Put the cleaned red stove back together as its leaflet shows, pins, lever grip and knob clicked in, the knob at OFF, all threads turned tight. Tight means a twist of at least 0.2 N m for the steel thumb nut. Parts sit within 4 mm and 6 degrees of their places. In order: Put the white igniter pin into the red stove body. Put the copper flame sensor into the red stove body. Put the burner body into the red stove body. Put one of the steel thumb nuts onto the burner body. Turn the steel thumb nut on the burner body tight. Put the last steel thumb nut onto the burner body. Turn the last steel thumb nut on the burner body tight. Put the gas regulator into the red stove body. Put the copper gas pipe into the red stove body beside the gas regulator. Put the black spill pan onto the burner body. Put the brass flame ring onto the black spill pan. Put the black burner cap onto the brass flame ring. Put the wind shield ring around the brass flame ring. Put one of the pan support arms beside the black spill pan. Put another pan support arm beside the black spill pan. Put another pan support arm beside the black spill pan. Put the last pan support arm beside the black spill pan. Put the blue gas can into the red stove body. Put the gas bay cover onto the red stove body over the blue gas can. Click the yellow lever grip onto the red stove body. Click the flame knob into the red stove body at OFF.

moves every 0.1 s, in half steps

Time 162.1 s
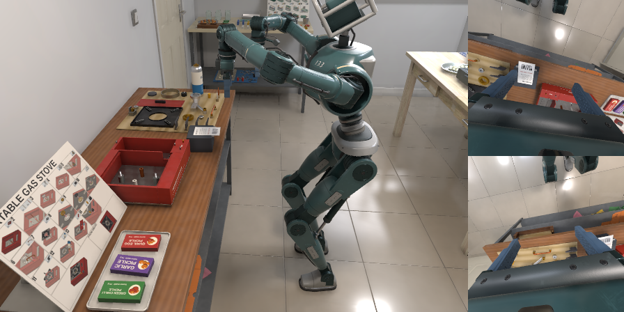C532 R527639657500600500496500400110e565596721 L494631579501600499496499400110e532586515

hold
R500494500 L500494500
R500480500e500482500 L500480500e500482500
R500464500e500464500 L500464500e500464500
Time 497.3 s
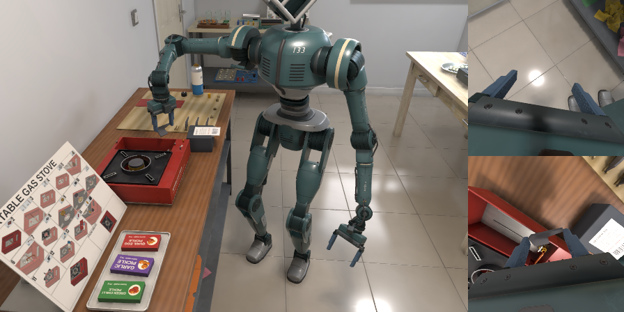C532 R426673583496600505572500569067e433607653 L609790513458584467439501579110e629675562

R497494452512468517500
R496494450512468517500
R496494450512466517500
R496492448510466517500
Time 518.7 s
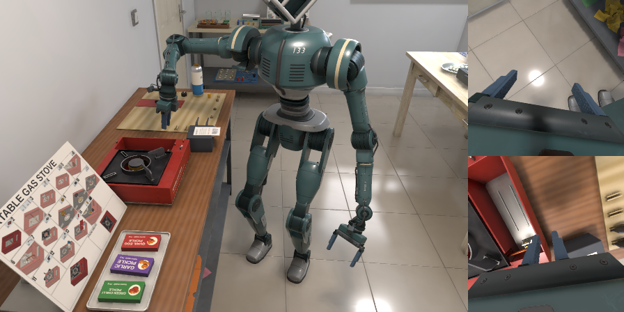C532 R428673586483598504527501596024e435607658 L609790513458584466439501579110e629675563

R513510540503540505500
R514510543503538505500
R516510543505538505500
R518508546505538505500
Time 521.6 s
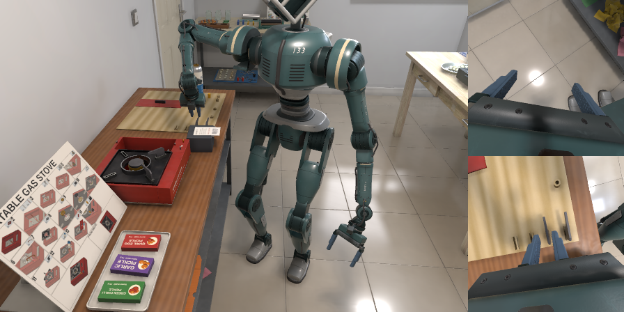C532 R454684636504591541599500489024e448595679 L609790513458584467439501579110e629675563

hold
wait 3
R500530500
R502556500
R502558500
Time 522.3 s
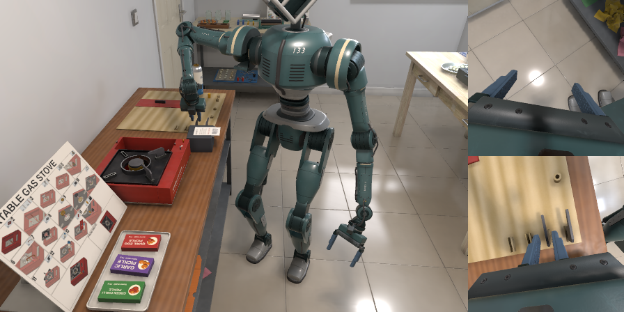C532 R454690636505591541599500489024e445597676 L609790513458584467439501579110e629675563

R500542500
R500522500
R500508500
hold
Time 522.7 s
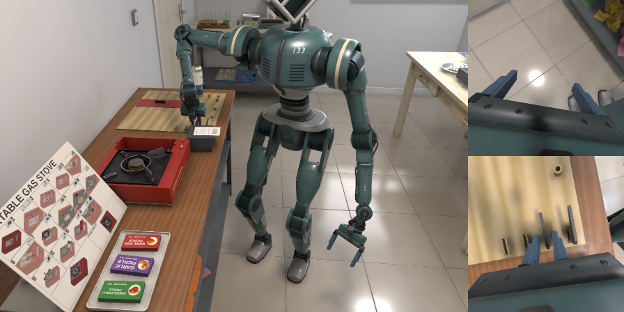C532 R454695636505591541599500489024e443600673 L609790513458584467439501579110e629675563

R500500500498500500476
hold
hold
hold
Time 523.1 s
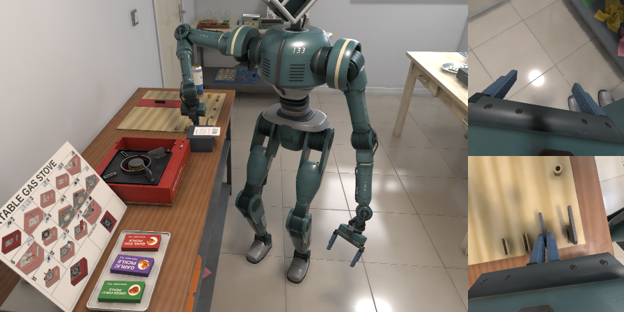C532 R454695636505592540599500489005e444600674 L609790513458584466439501579110e629675563

hold
hold
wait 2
R500488500
R499472498500502500500
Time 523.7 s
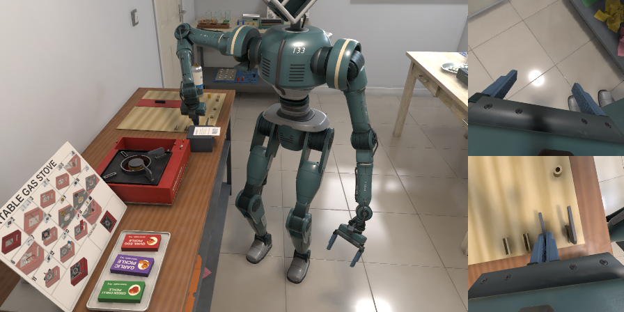C532 R454694636505592540599499489004e444599674 L609790513458584467439501579110e629675563

R491448487500510500500
R481430477502520500500
R474420465502530500500
R467422459500536500500
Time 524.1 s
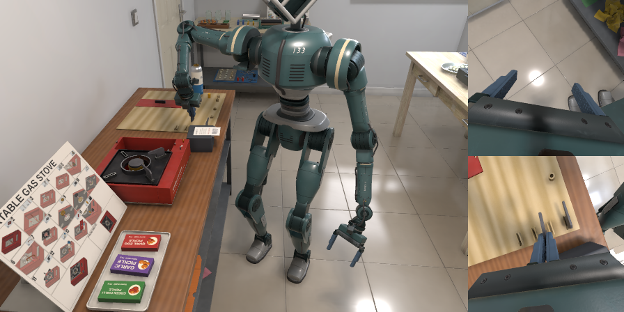C532 R450679630511592539596500473004e446597677 L609790513458584466439501579110e629675563

R464444454500538500500
R464472454500538500500
R464490452500538500500
R464496454500540500500
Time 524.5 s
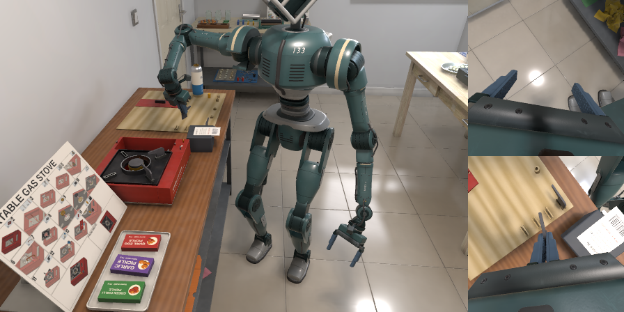C532 R442673620522591534585500447004e443599673 L609790513458584467439501579110e629675563

R464496452500540500500
R466496453500538500500
R466498455500538502500
R466498455499538504500
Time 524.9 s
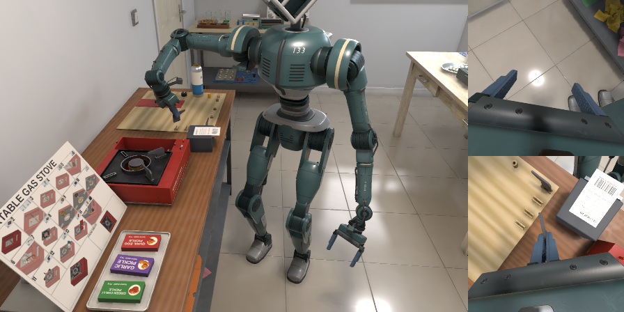C532 R435673610530591527567500425004e439603667 L609790513458584467439501579110e629675563

R466498455497538503500
R468498455497538503500
R468498455497540503500
R468496453497540503500
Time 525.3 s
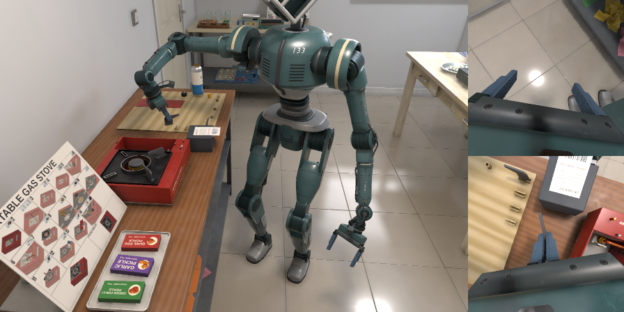C532 R428672601535592516543500410004e437605662 L609790513458584467439501579110e629675563

R470496454498538501500
R470496456498538501500
R470496456500538500500
R470496456500538498500e488500472
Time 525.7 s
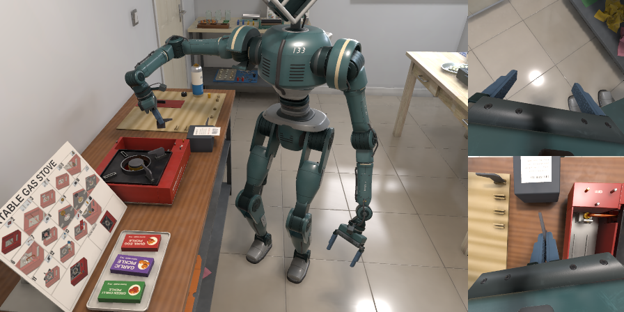C532 R423671592537593507519499402004e434608656 L609790513458584466439501579110e629675563

R470498454501538496500e490504467
R467496449499540498500e490508467
R463498441501540496500e489514454
R456496436500538498500e488510448
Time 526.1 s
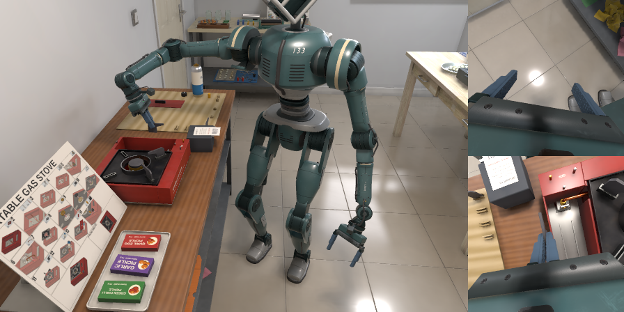C532 R414671580540591495487500401004e432609648 L609790513458584467439501579110e629675563

R457496430500538500500
R457496430500538500500
R457496430500540500500
R459498432500540502500
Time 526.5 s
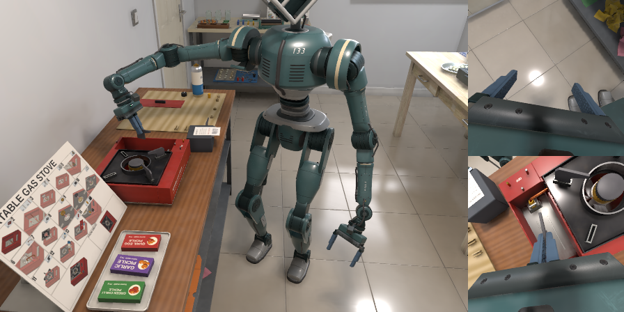C532 R406670565538591484460501408004e430612635 L609790513458584467439501579110e630675563

R461496433500538502500
R463496433500538502500
R465498434500540502500
R468500439500538502500
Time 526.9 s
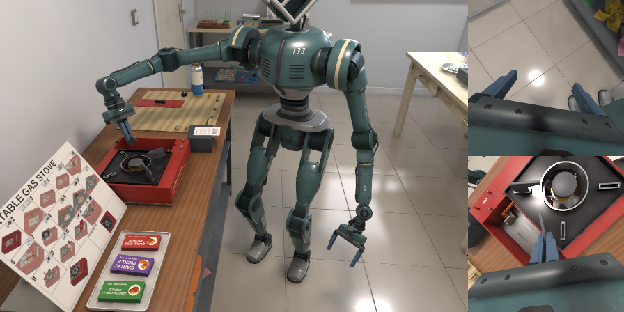C532 R398669551531591474435500424004e430613623 L609790513458584467439501579110e630675563

R472508446498534500500
R478516455498528500500
R488516474500516500500
R496506491
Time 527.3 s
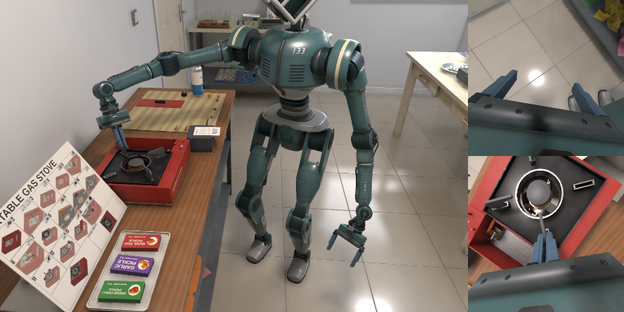C532 R394672543527591469424500435004e432614614 L609790513458584467439501579110e630675563

hold
hold
hold
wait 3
R498504500510502509500
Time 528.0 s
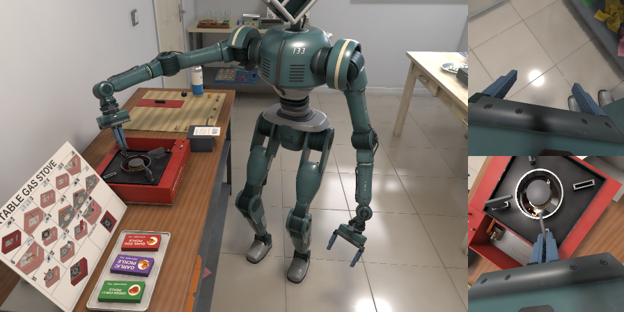C532 R394672543527591469424500435004e432614614 L609790513458584467439501579110e630675563

R496508499519502517500
R499508498513500514500
R500508500505500505500
hold
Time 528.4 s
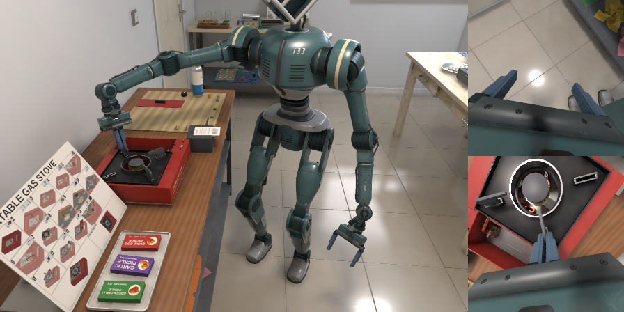C532 R394674543519596477424500436004e432614613 L609790513458584467439501579110e630675563

R502504500
R504504501
hold
R502502499499500498500
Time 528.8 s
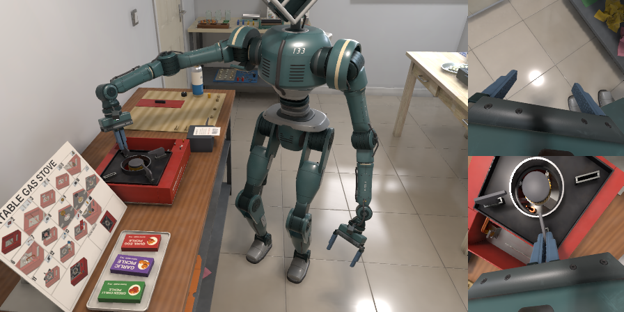C532 R394674543519596477424500436004e432614614 L609790513458584467439501579110e630675563

R500500498495500495500
R498502500490500491500
R497504503486500488500
R497512503488500491500
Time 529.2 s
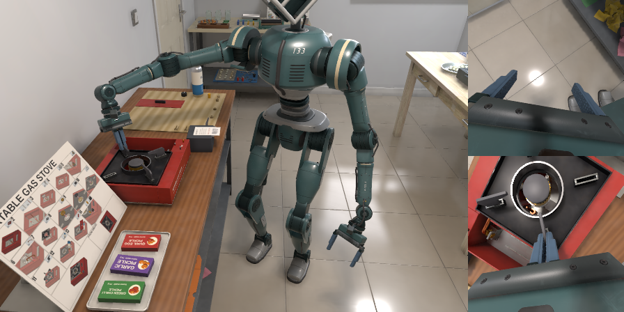C532 R394675543524593471423500436004e432615614 L609790513458584467439501579110e630675563

R498518501
R500514500499500498500
hold
hold
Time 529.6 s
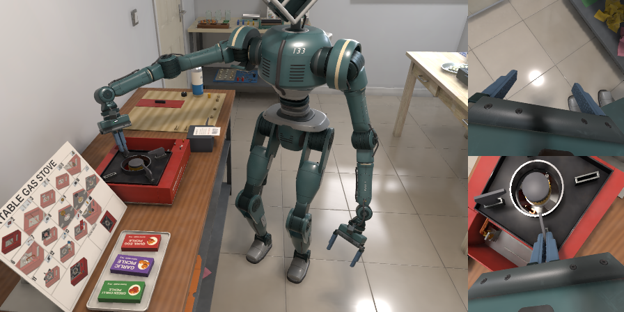C532 R394677543527591469423500436004e432617614 L609790513458584467439501579110e630675563

R500504500500500500517
hold
hold
hold
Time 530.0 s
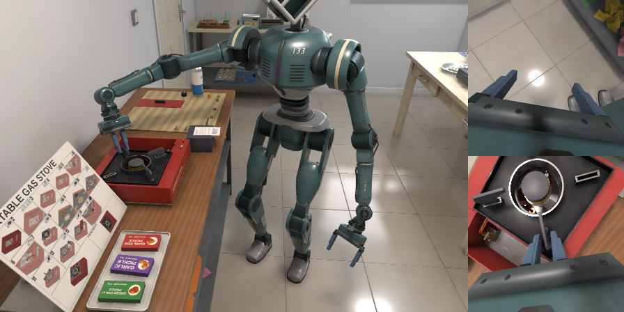C532 R394678544527591469423500436021e432617614 L609790513458584466439501579110e630675563

hold
hold
R500474500e496480507
R503450505500498500500
R512448526501488502500
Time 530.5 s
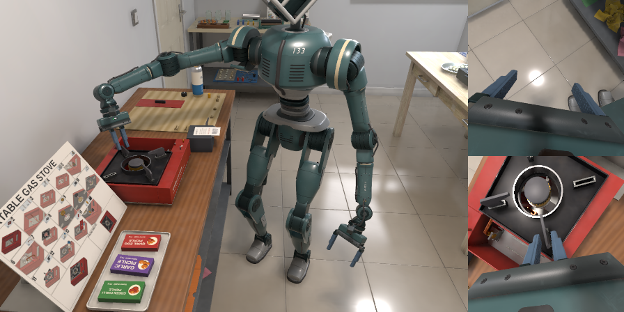C532 R394672544527591469424500435021e431614615 L609790513458585467439501579110e629675563

R525466549503476503500
R531482567505468503500
R535494575505462503503
R539506577505462505500
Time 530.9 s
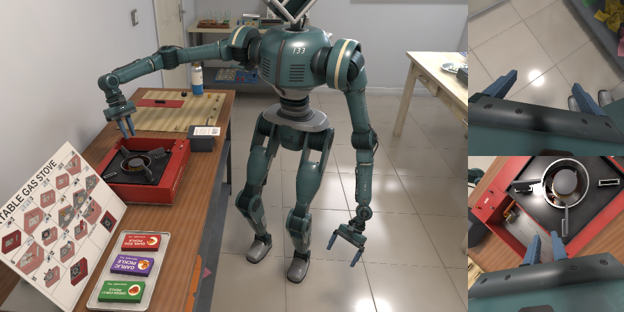C532 R400668556530593477439500421024e430611628 L609790513458584466439501579110e629675563

R537510577503462505500
R537512577503462505500
R537512575503460505500
R537512575503460505500
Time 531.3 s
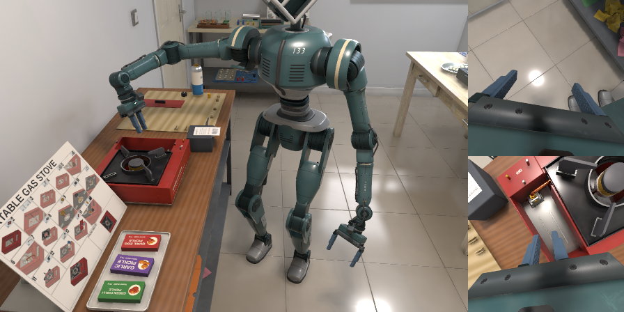C532 R407670571530594486460499408024e431610643 L609790513458584466439501579110e629675563

R535512576503462505500
R535512576502462507500
R535512575502462507500
R535510575502462507500
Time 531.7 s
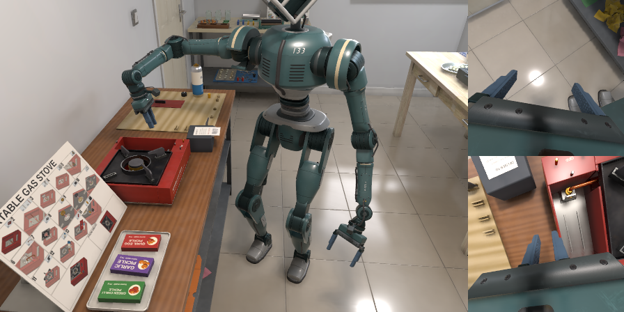C532 R414672586528596496488499401024e434607656 L609790513458584466439501579110e629675563

R533512574501462504500
R533512574501462504500
R533512574501462506500
R535510575499462506500
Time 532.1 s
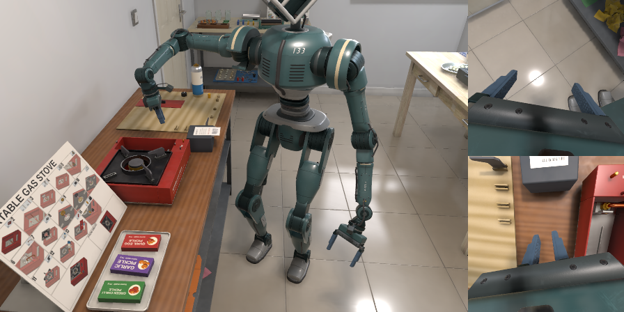C532 R422675604522597505519500402024e440602668 L609790513458584467439501579110e629675563

R535510575499462506500e537474559
R533512574499462506500
R532512570497462505500
R530510569497464505500
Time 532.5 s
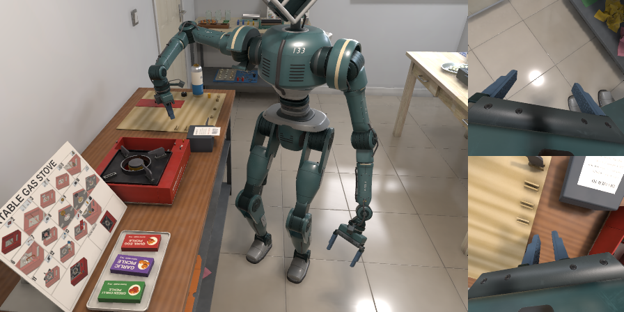C532 R429678620516598508546500411024e449596680 L609790513458584466439501579110e629675563

R528508561497470503500
R518506535500482502500
R505502512
hold
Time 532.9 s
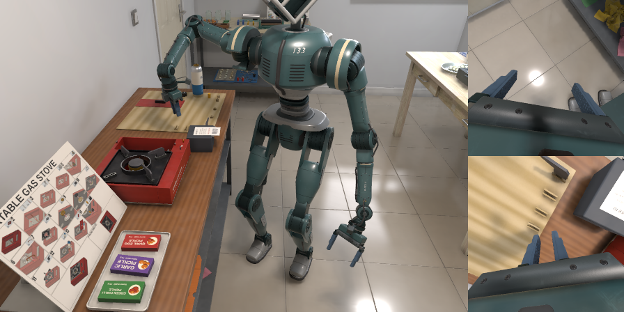C532 R433679628513599509558500419024e455592685 L609790513458584466439501579110e629675563

hold
hold
B496504500
B490511500
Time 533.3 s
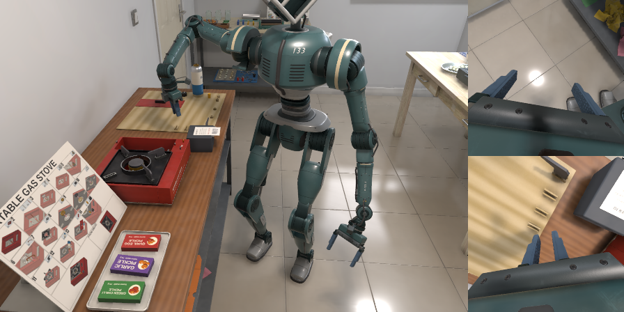C532 R433679628513599509558500418024e455592685 L609790513458585467439501579110e630675563

B484520500
R504498501 B478526500
B474530500
B472533500
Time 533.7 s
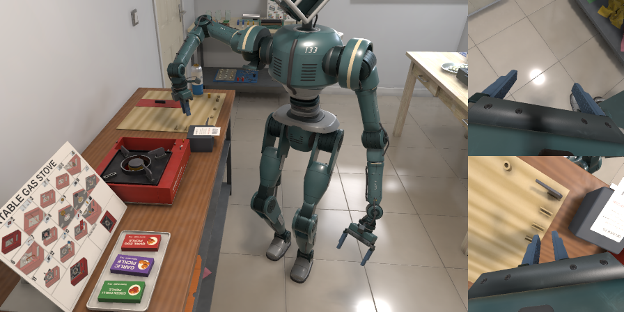C532 R447679630513599509558500418024e468592687 L622790515458585467439501579110e643675565

B473533500
B475530500
B478525501
B484519500
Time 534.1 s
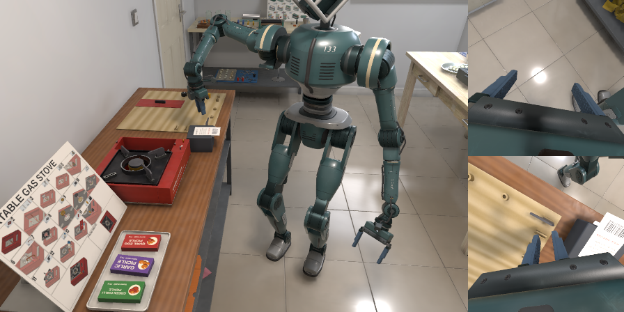C532 R463679632513599509558500418024e484592690 L639790517458584466439501579110e659675567

B491511500
hold
hold
hold
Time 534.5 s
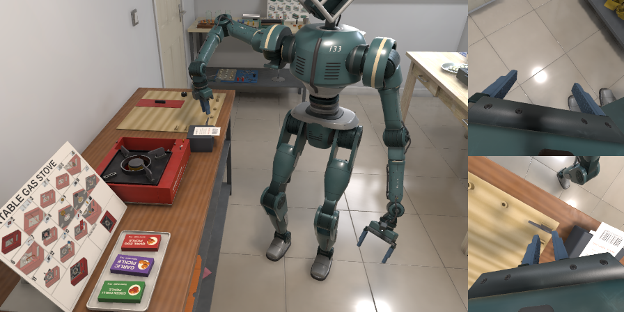C532 R467679633513599509558500418024e488592690 L643790517458584466439501579110e663675567

hold
hold
hold
hold
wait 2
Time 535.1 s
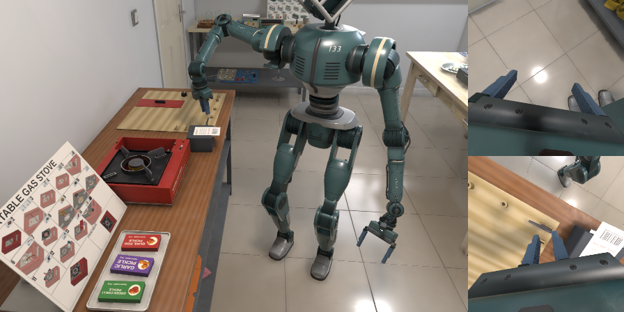C532 R467679633513599509558500418024e488592690 L643790517458584466439501579110e663675568

R500504502498484501500
R500508502495468503500
R500510502495462503500
R500510502495462505500
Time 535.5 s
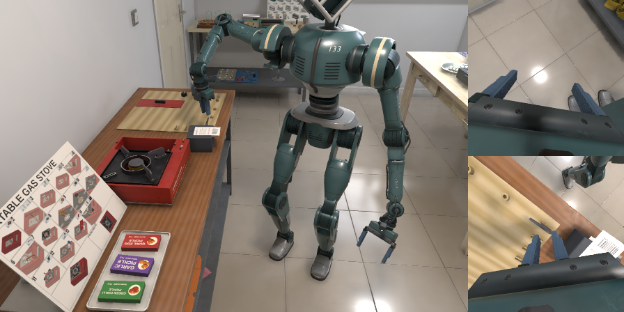C532 R467680633510599508572499430024e488592690 L643790517458584466439501579110e663675568

R500510502493462504500
R500510502493462504500
R500510502493462502500
R500510502495462503500
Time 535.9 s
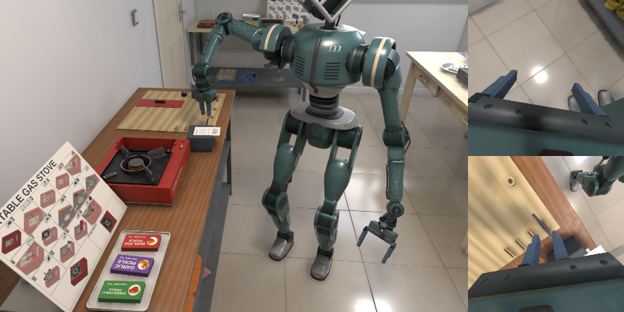C532 R467682633505600505588498453024e490590691 L643790517458584466439501579110e663675568

R500508502495462505500
R500508502493462504500e509500506
R500510502493462502500e508502508
R500510500495464503500
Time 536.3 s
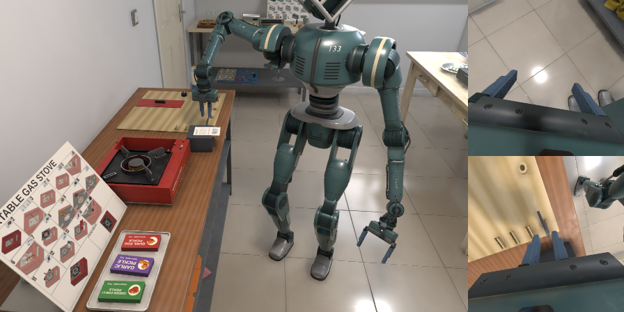C532 R466684634501600501598499479024e491590692 L643790517458584466439501579110e663675567

R500506500497478503500
R500502500498492501500
R500500500
hold
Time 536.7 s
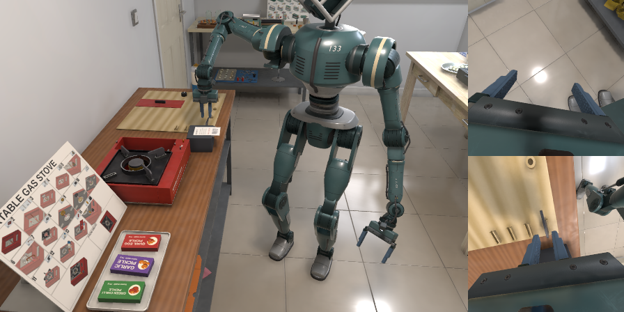C532 R466685634500600500599500489024e491590693 L643790517458584466439501579110e662675567

hold
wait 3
R500528500
R498552500500500498500
R500556500
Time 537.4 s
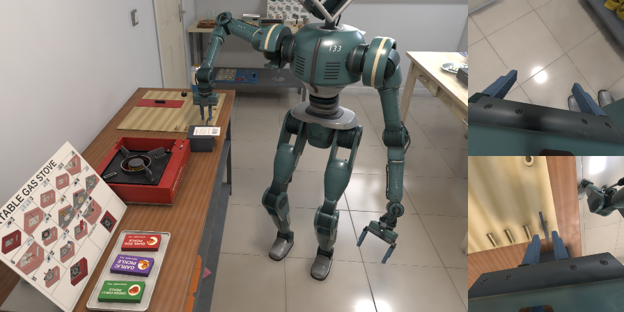C532 R466690633500600500599500489024e489591690 L643790517458584466439501579110e662675567

R500542500
R500524500
R500508500
R500500500
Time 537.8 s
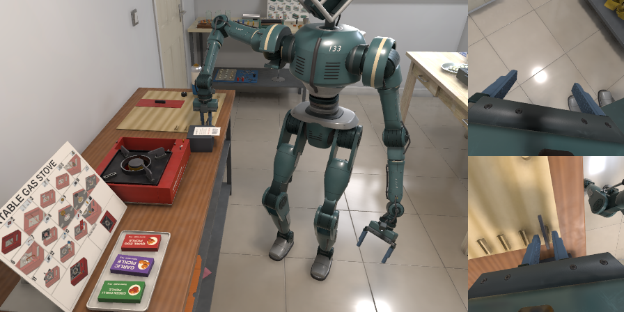C532 R466696633501600500599499489024e486593688 L643790517458584466439501579110e662675567

R500498500500500500476
hold
R500500500
hold
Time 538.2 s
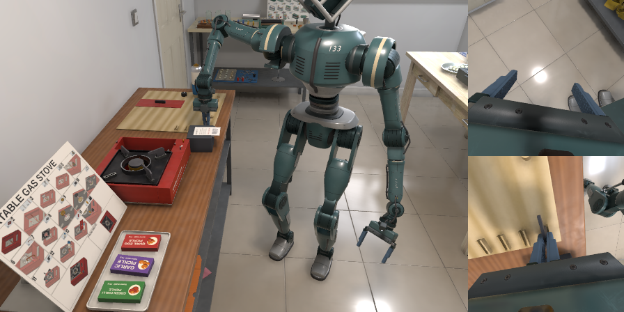C532 R466696633501600500599499489005e486593688 L643790517458584466439501579110e662675567

hold
hold
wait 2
R500488500
R499474498
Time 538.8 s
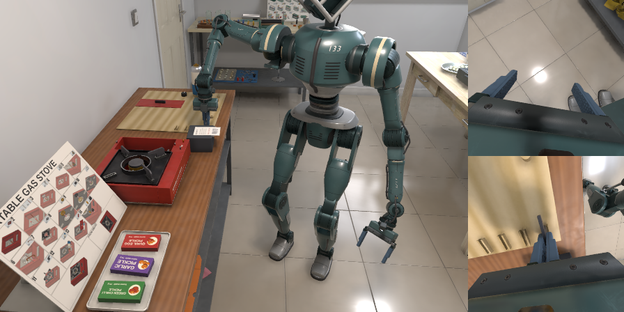C532 R466695633501600500599499489004e486592688 L643790517458584466439501579110e662675567

R491450487500504500500
R479430476500508500500
R470416464500510500500e508506508
R464412454500514500500
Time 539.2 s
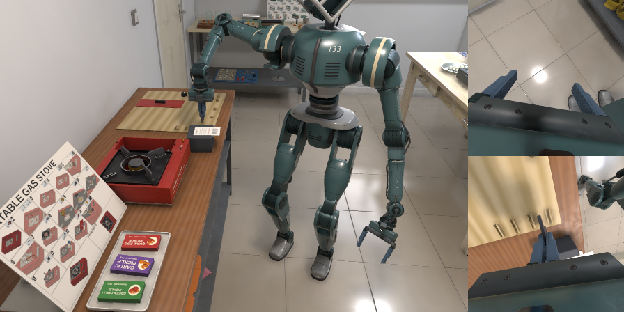C532 R463682629501600500599499484004e489591690 L643790517458584467439501579110e663675568

R453426441500518500500
R442446428500520500500
R434460418500522500500
R432466417500524502500
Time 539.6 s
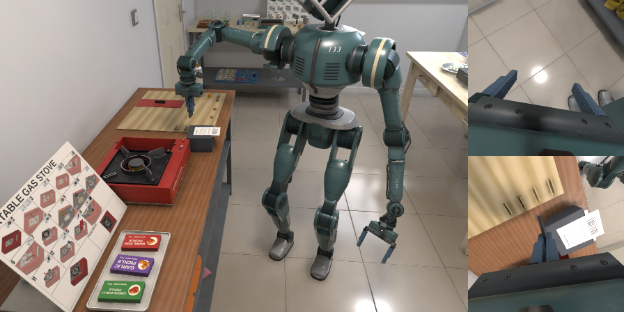C532 R449668612501600500595499469004e480597682 L643790517458585467439501579110e664676568

R434466418500524502500
R433466420500524502500
R442472428500520500500
R453478441500516500500e469516435
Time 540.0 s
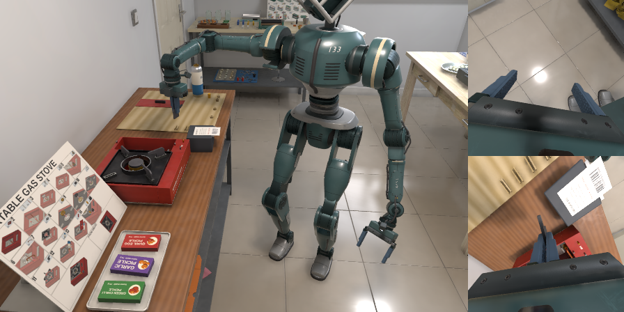C532 R437662596501600500589499454004e470605666 L643790517458585467439501579110e664676568

R473486467500510502500
R490494489
hold
hold
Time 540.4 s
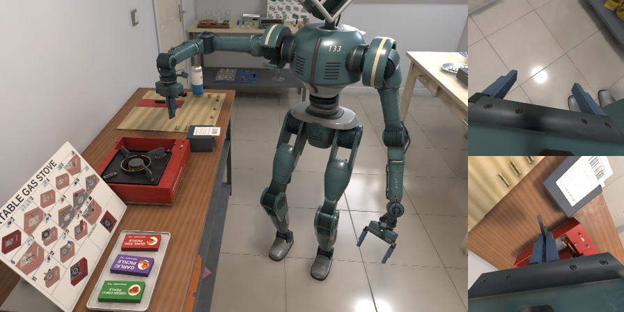C532 R434661594500600500587500451004e468605661 L643790517458584466439501579110e663675567

R500500500
hold
B503499500
B513498500
B527496500
